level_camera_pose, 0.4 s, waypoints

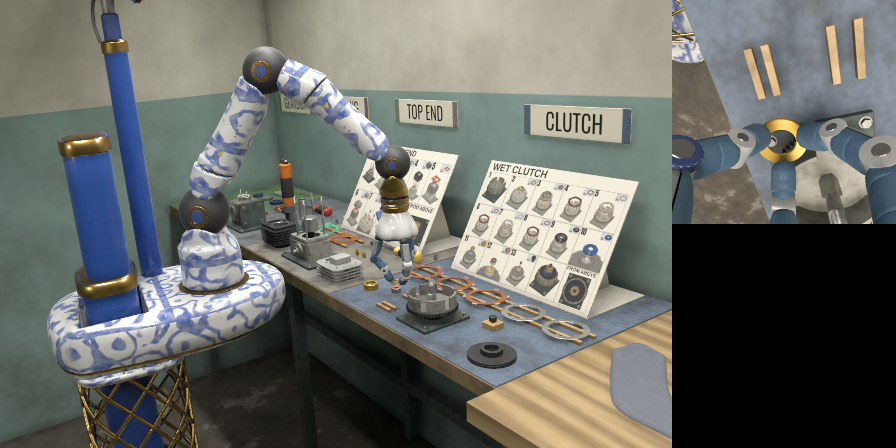R 100 494 1321, 0 100 -1, 98 0 -21, 22, tips 0 -19 146, 17 9 146, -17 9 146. Base. Camera 580, -2 27 96, 100 8 0
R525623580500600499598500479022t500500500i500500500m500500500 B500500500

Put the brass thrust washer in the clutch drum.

R539615570500600499598500479007t500508496i487494493m513493493
